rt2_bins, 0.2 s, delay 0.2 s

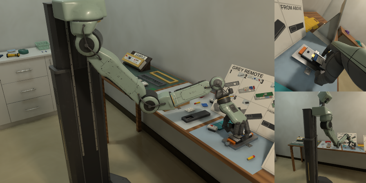R 545 512 35, 1 0 -100, 100 -5 1, 43, tips 18 18 138, 18 108 143, 8 52 89, -13 48 80. Base. Camera 1146 -463 737, -76 51 -40, 57 82 -3

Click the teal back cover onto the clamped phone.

0 119 132 149 128 128 128 171 128 128 128 129 127 127 128 128 128 128 128 128 128 128 128
